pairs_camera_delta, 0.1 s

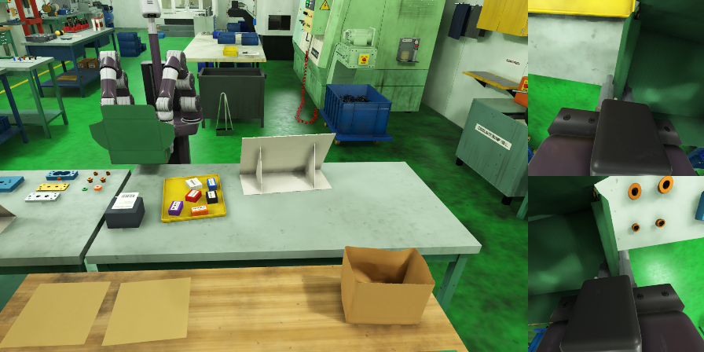R -717 -122 1676, -2 91 42, -100 2 -7, 13. L -468 -128 1697, -2 91 42, -100 2 -7, 13. Base. Camera 1695, 2 -87 -49

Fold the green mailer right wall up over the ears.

R: position x=+0 y=+18 z=+10 rotation rx=-0.1 ry=+0.0 rz=+0.0 grip=-6 | L: position x=+0 y=+18 z=+10 rotation rx=-0.1 ry=+0.0 rz=-0.1 grip=-6 | base forward=+0 left=+0 turn_left=+0.0
